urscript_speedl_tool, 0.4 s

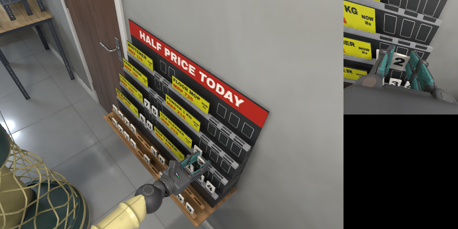R 96 745 434, 74 18 64, 64 6 -76, 39. Base. Camera 989, 0 74 67, 100 1 0

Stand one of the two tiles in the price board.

speedl(in_tool([0.008, 0.011, 0.063, 0.00, 0.00, 0.00]), a=5)
rq_move(187)
set_base([0.000, 0.000, 0.000])
